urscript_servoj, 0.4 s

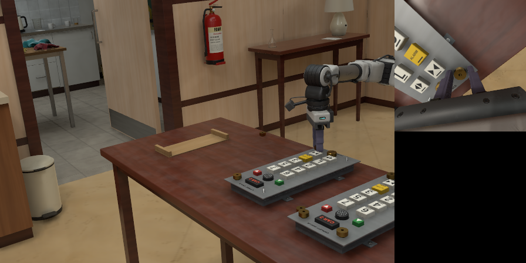R joints 99 92 -80 122 -83 97 -138, 560 -251 51, 0 0 -100, -32 -95 0, 32. Torso joints 573. Base. Camera 1336 1007 585, -28 -91 -30, -95 32 -8
servoj([1.7244, 1.6110, -1.3967, 2.1216, -1.4429, 1.7000, -2.4113])
rq_move(182)
set_torso([0.573])
set_base([0.000, 0.000, 0.0000])

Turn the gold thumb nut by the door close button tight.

servoj([1.7228, 1.6021, -1.3912, 2.1221, -1.4480, 1.7095, -2.6105])
rq_move(214)
set_base([0.000, 0.000, 0.0001])
